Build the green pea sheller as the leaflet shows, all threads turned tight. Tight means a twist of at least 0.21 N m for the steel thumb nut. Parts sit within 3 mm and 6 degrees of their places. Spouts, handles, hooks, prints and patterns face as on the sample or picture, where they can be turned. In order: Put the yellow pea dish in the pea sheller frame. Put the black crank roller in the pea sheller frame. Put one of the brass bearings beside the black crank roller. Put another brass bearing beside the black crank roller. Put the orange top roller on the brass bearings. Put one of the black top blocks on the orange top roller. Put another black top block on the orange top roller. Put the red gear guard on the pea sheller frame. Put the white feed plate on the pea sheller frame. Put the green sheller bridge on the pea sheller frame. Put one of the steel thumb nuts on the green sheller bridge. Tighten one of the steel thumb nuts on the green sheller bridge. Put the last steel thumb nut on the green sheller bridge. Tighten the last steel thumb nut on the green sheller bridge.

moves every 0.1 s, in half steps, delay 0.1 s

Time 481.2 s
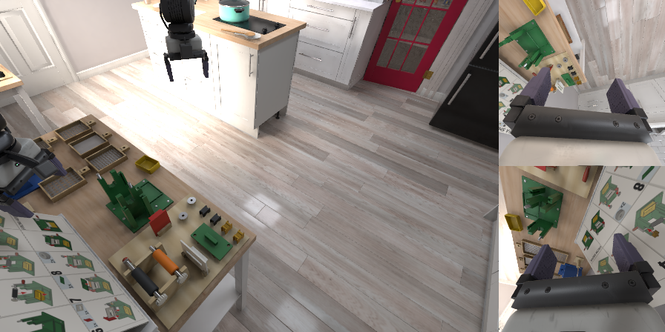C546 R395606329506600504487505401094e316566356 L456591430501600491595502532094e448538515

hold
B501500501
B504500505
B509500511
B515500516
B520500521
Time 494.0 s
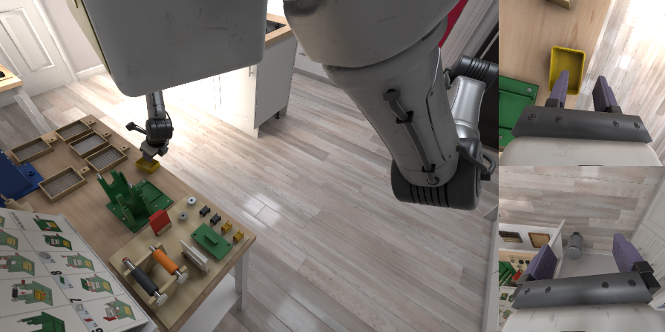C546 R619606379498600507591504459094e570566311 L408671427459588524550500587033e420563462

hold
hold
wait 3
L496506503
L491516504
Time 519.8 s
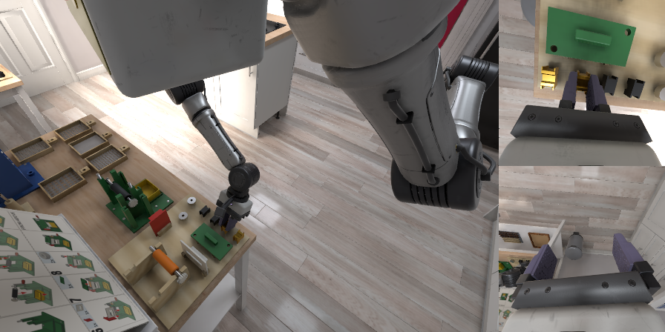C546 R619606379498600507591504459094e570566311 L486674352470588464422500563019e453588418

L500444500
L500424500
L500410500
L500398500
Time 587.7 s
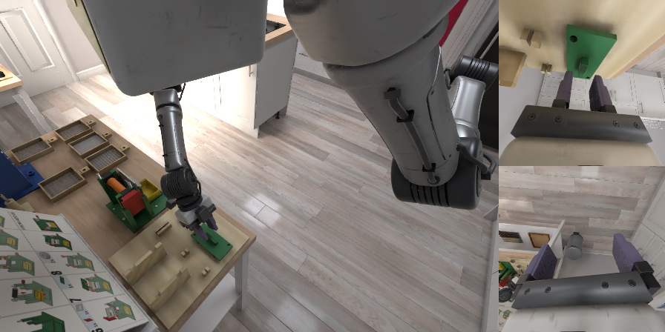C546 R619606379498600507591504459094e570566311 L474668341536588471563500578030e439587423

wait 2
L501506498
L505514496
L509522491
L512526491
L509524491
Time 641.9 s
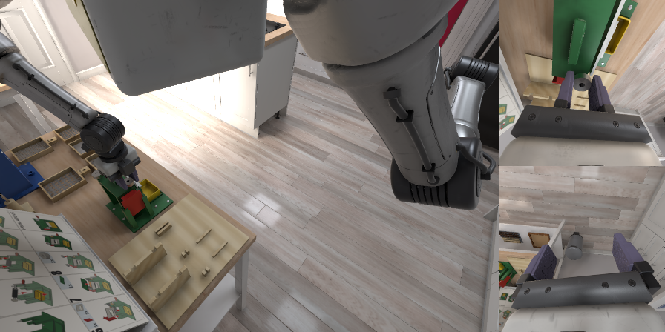C546 R619606379498600507591504459094e570566311 L414643368500600499557500582027e360537385

L500504500500598500500e506534588
L500504500500620500500
L500504500500622500500e523540599
L500504500500624500500
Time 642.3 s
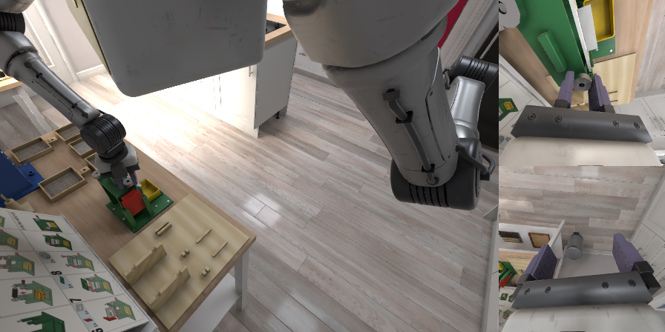C546 R619606379498600507591504459094e570566311 L414643368500600500598500519027e362544403

L500504500501622498500e532538582
L500504500501622498500
L500504500500622500500
L500504500500624500500e541532562
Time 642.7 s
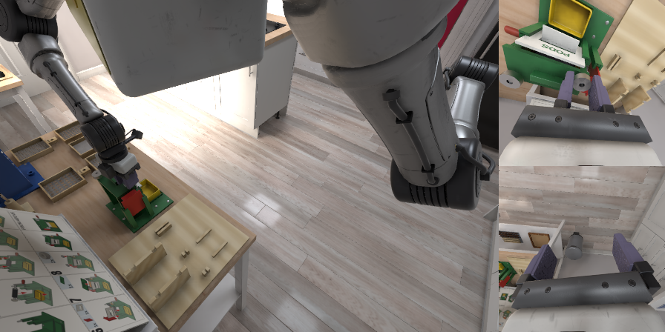C546 R619606379498600507591504459094e570566311 L414643368500600500577500436027e369551419

L500504500500622500500
L500504500500622500500
L500504500500624500500
L500504500500624500500e546528544
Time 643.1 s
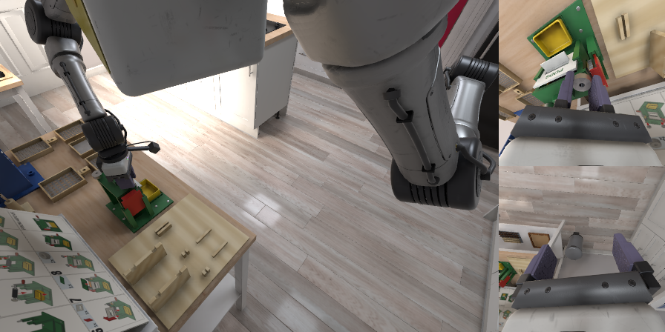C546 R619606379498600507591504459094e570566311 L414643368500600500500500400027e377557429

L500504500500622500500
L500504500500622500500
L500504500500622500500
L500504500500622500500e551526531
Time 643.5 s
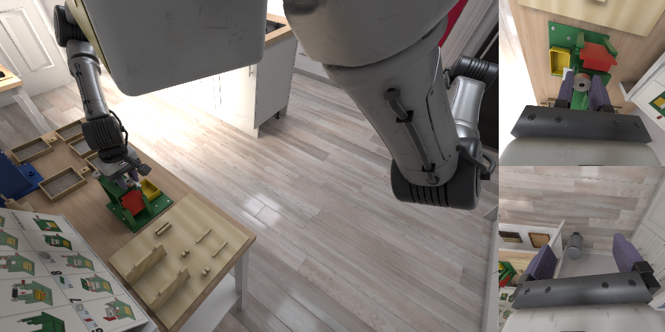C546 R619606379498600507591504459094e570566311 L414643368500600500423500436027e386562437

L500504500500624500500
L500504500500624500500
L500504500500622500500
L500504500500622500500e561524522
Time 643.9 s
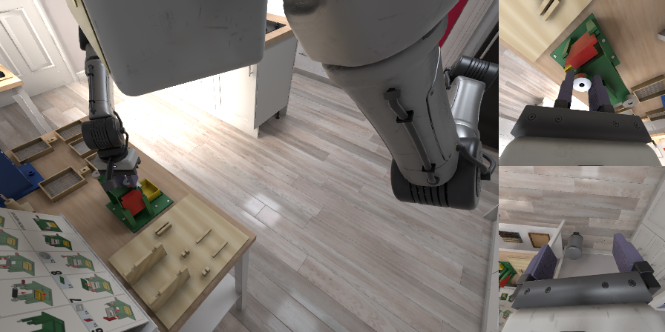C546 R619606379498600507591504459094e570566311 L414643368500600500402500519027e396566442

L500504500500622500500
L500504500500624500500
L501504498498624499500
L501504498500622500500e577526510
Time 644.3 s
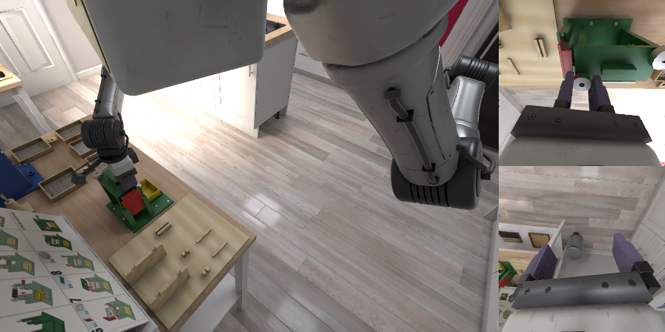C546 R619606379498600507591504459094e570566311 L414643368500600500453500588027e410571446

L500504500500622500500
L500504500498620499500e545514505
L500504500498618499500e518506501
L500504500500618500500e507502499
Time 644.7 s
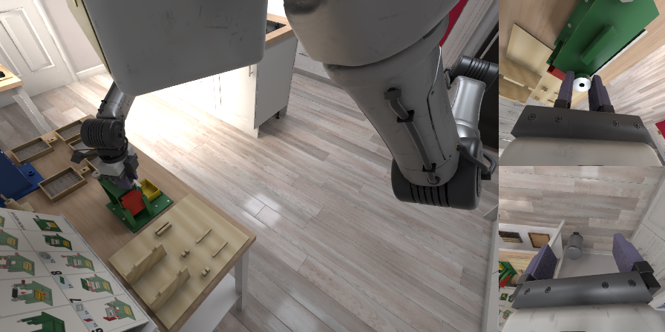C546 R619606379498600507591504459094e570566311 L414643368500600500536500593027e420575447

L500504500500618500500e514504499
L501504498500618500500
L501504498500618500500
L500504500500584500500
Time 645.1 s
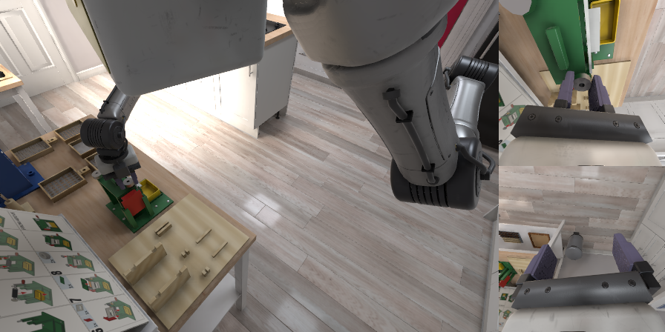C546 R619606379498600507591504459094e570566311 L414643368500600500594500535027e429577446

L500504500500536500500
L500504500500508500500
hold
L500504500500502500510
L500504500500502500508
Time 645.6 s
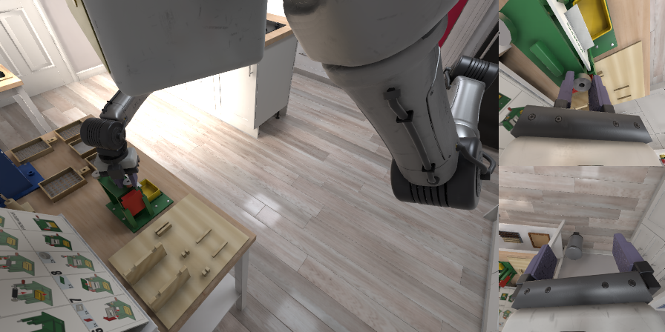C546 R619606379498600507591504459094e570566311 L414643368500600500598500520027e432578446

hold
hold
hold
L500490500500490500500
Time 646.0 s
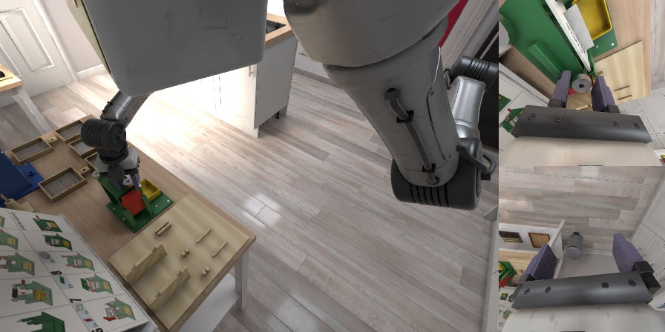C546 R619606379498600507591504459094e570566311 L414644368500600500598500519035e432578445

L500480500500476500500
L500482500500442500500
L500492500500406500500
L497498501500386500500
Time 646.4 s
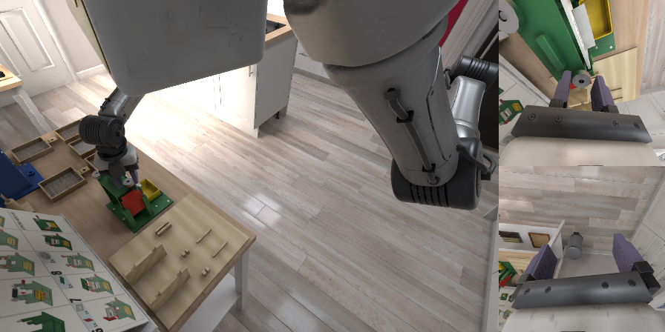C546 R619606379498600507591504459094e570566311 L414641368500600500588500548035e423575447

L500500500500382500500
L500500500500380500500
L500500500500380500500
L499500502501380498500
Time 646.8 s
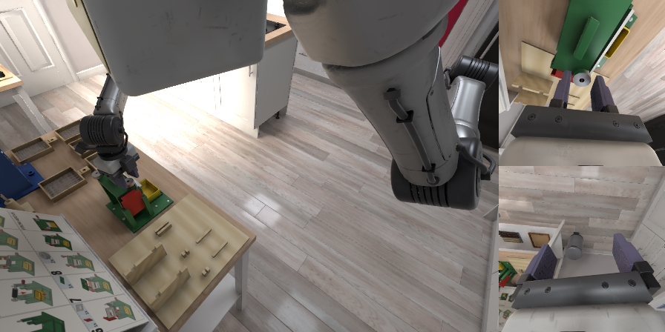C546 R619606379498600507591505459094e570566311 L414641368499600500519500598035e406570446

L500500500501380498500
L500500500500380500500
L500500500500380500500
L500500500500380500500e454480479
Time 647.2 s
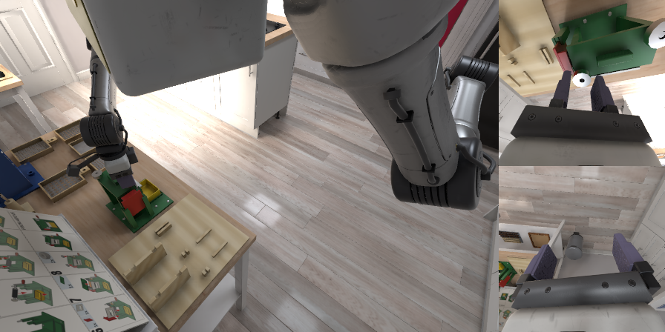C546 R619606379498600507591505459094e570566311 L414641368499600500436500577035e393564442

L501500498500380500500
L500500500500380500500
L498500499500380500500
L500500500500380500500
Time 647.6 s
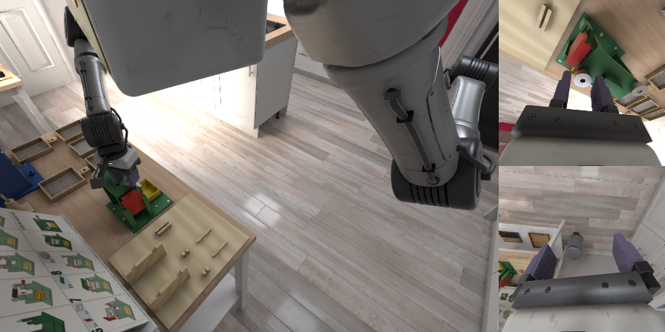C546 R619606379498600507591505459094e570566311 L414641368500600499400500500035e383560436

L502500501500380500500
L500500500500380500500e464478466
L498500499502380501500
L501500498502380501500
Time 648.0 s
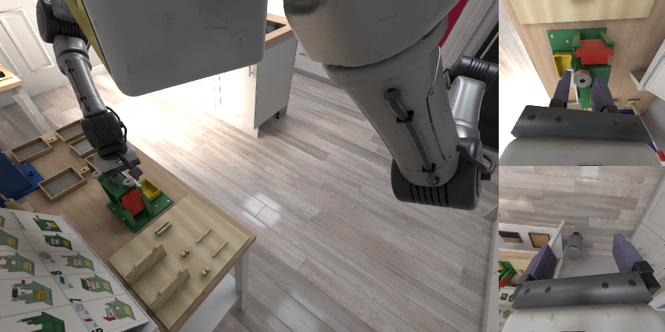C546 R619606379498600507591505459094e570566311 L414641368500600499436499423035e375555429

L501500498500380500500
L500500500500380500500
L500500500500380500500e466472447
L500498500500380500500
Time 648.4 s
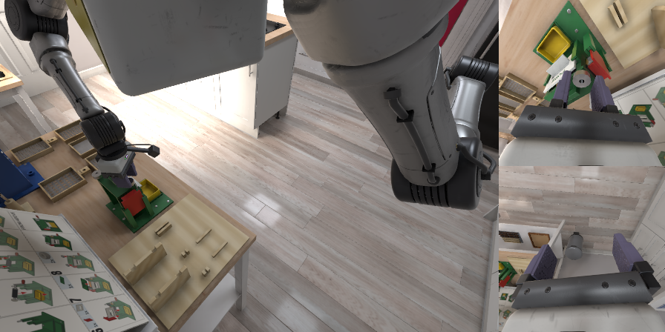C546 R619606379498600507591505459094e570566311 L414641368500600499519500402035e367549417

L500500500500380500500
L500500500500380500500e471468424
L498500499502380501500e481476439
L500506500502380501500e495494472
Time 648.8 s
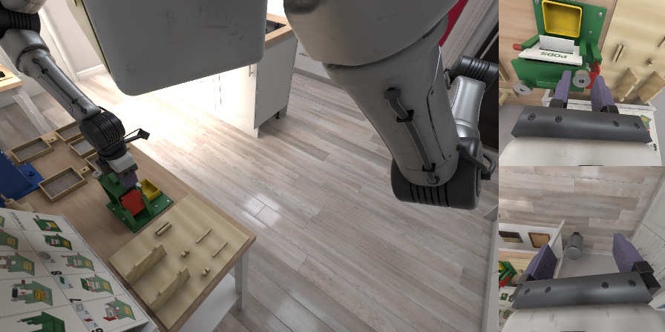C546 R619606379498600507591505459094e570566311 L414641368500600499588500453035e361543403

L502516501500384500465e502504480
L502516501500420500500e501502482
L499506497500466500500e501500487
hold
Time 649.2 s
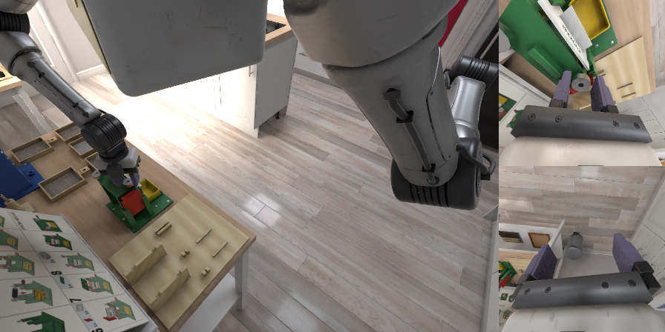C546 R619606379498600507591504459094e570566311 L414643368500600499598500519031e361543400

hold
hold
hold
hold
L502500501500550500500
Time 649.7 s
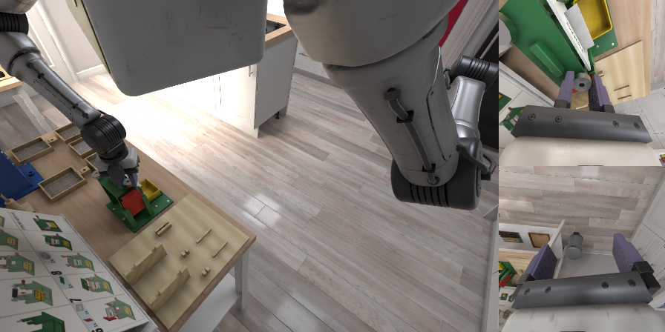C546 R619606379498600507591504459094e570566311 L414643368500600499598500520027e361543400

L502500501501600498500
L502500501501622498500e531536584
L502500501500624500500
L502500501500622500500
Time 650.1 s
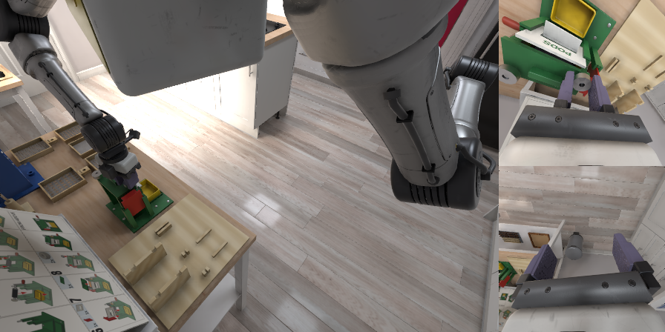C546 R619606379498600507591504459094e570566311 L414644368500600500583500444027e367550415

L502500501499622497500
L502500501498624499500e542530560
L502500501500624500500
L502500501500624500500
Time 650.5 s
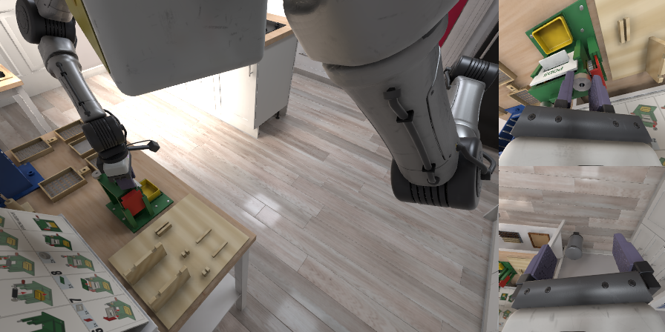C546 R619606379498600507591504459094e570566311 L414644368500600500508500400027e375555427

L502500501500624500500
L503500499498624499500e546526541
L503500499498622499500
L503500499498622499500
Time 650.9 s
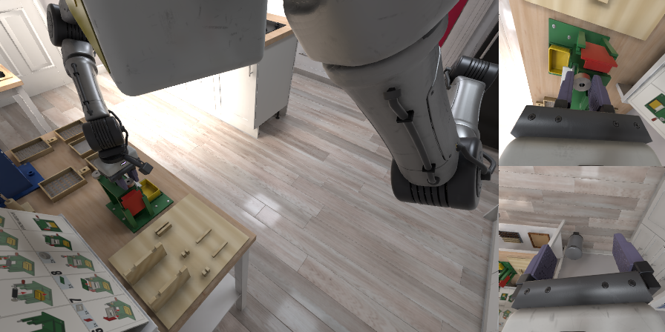C546 R619606379498600507591504459094e570566311 L414644368500600500427499432027e384561435

L501500498501622498500e549524532
L501500498501622498500
L501500498498624499500
L501500498498622499500
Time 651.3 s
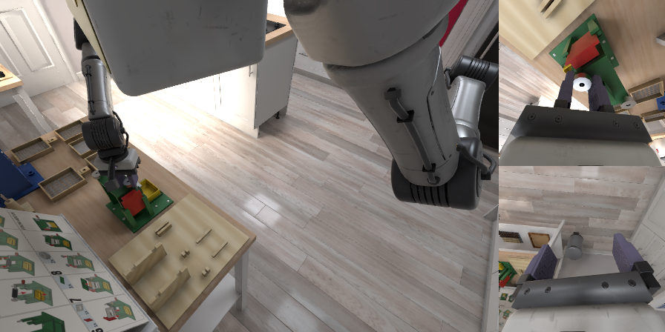C546 R619606379498600507591504459094e570566311 L414644368500600500401500515027e394565441

L501500498500622500500e559524521
L501500498500622500500
L501500498498622499500
L500500500498622499500
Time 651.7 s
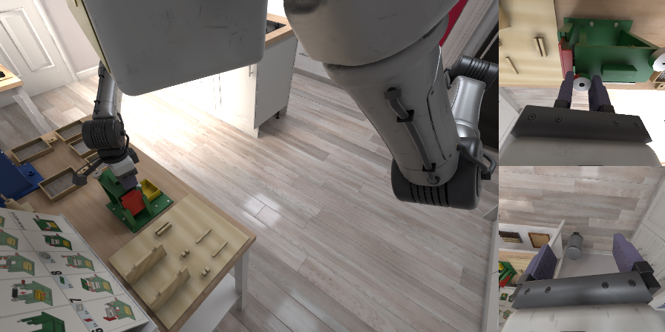C546 R619606379498600507591504459094e570566311 L414644368500600500450500587027e407570445

L500500500500622500500e577526510
L500500500500618500500
L500500500498616499500e560516504
L500500500498616499500e527506501
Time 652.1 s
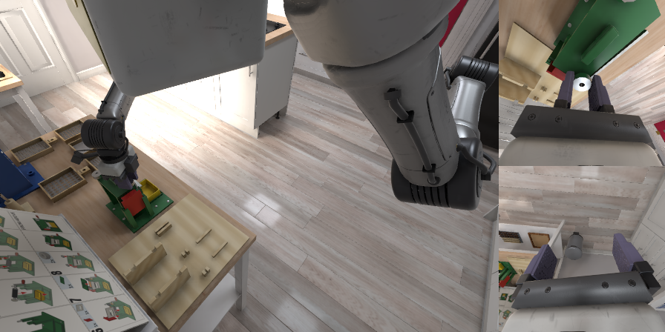C546 R619606379498600507591504459094e570566311 L414644368500600500535500594027e421575447

L500500500500618500500e510502499
L500500500500620500500
L500500500500618500500
L500500500500582500500
